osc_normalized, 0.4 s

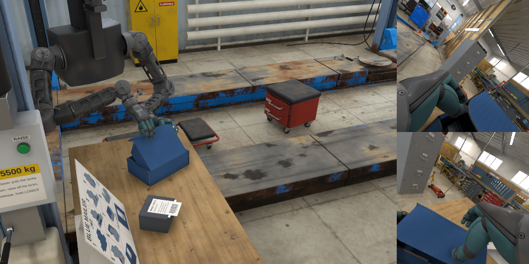R 526 -10 999, 19 3 -98, 98 4 19, 61, tips 15 8 124, 21 84 126, 4 84 125, -12 84 121. L 519 127 941, 92 -33 -21, -33 -94 0, 0, tips 12 -34 124, 19 -50 125, 4 -50 124, -12 -53 121. Base. Camera 1816 -772 1879, -67 55 -51, 63 78 1

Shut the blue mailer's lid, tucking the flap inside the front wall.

[0.007, -0.001, -0.025, 0.007, -0.115, -0.029, -0.23, -0.003, 0.032, 0.006, 0.000, -0.014, 0.000, 0.000, -0.007, 0.000, 0.000, -0.011, 0.000, 0.000, 0.000, 0.000, 0.000, 0.000, 0.000, 1.00, 0.000, 0.000, 0.000, 0.000, 0.007, -0.006, 0.000, 0.000, 0.000, 0.000, 0.000, 0.000, 0.000, 0.000, 0.000]
